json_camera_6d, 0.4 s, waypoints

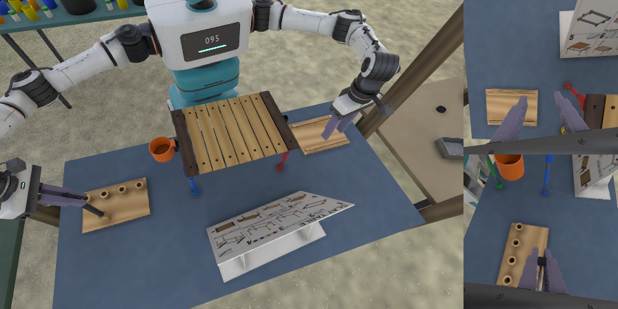R -451 134 649, 42 33 84, 30 83 -47, 11. L 345 -77 738, -2 51 86, -89 39 -25, 56. Base. Camera 854, 3 -50 -86
{"right": {"position": [-0.451, 0.134, 0.649], "rotation": [0.856, -0.451, -0.252, 0.298, 0.830, -0.472], "gripper": 0.011}, "left": {"position": [0.345, -0.077, 0.738], "rotation": [0.461, 0.771, -0.439, -0.887, 0.386, -0.252], "gripper": 0.056}, "base": [0.000, 0.000, 0.000]}

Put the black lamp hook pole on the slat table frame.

{"right": {"position": [-0.442, 0.105, 0.606], "rotation": [0.857, -0.451, -0.251, 0.297, 0.829, -0.474], "gripper": 0.000}, "left": {"position": [0.345, -0.077, 0.738], "rotation": [0.461, 0.771, -0.439, -0.887, 0.386, -0.252], "gripper": 0.056}, "base": [0.000, 0.000, 0.000]}
